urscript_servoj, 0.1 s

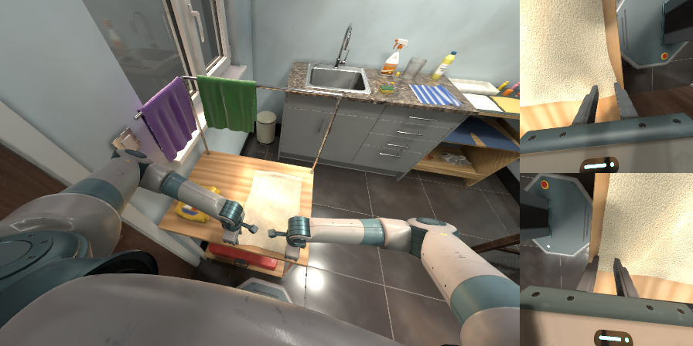R joints 49 24 -103 114 43 -81 8, 350 -54 816, 0 0 -100, 100 0 0, 32. L joints 56 39 -112 121 42 -71 6, 348 179 820, 0 1 -100, -100 0 0, 35. Torso joints 903. Base. Head 14 52. Camera 127 19 1621, 60 15 -79, 24 -97 0
servoj([0.8624, 0.4180, -1.8008, 1.9898, 0.7511, -1.4161, 0.1459]) # right
rq_move(191) # right
servoj([0.9797, 0.6840, -1.9619, 2.1122, 0.7313, -1.2466, 0.1062]) # left
rq_move(186) # left
set_torso([0.903])
set_base([0.000, 0.000, 0.0000])
set_head([0.2460, 0.9072])

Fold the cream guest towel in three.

servoj([0.8638, 0.4151, -1.7985, 1.9790, 0.7647, -1.4125, 0.1374]) # right
rq_move(201) # right
servoj([0.9775, 0.6834, -1.9622, 2.1045, 0.7314, -1.2408, 0.1020]) # left
rq_move(202) # left
set_head([0.2486, 0.9068])
